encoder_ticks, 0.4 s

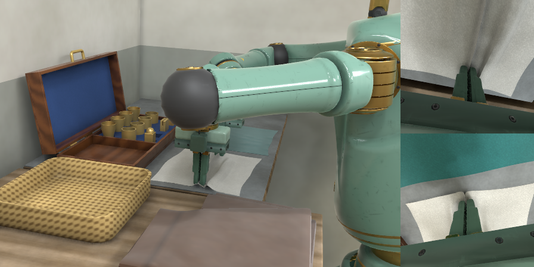R joints 96 11 -90 98 -134 109 -50, 462 14 13, 0 0 -100, -98 -21 0, 2. L joints 101 55 -97 129 112 -100 28, 421 212 13, 1 -1 -100, -98 -22 -1, 3. Torso joints 201. Base. Camera 14 1074 411, 41 -86 -29, -89 -45 5
3136,2173,1026,3166,522,3287,1481,2,3193,2672,944,3510,3319,914,2363,3,201,0,0,2048

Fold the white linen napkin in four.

3140,2175,1026,3168,525,3290,1480,0,3200,2675,944,3516,3327,910,2365,0,200,0,0,2048
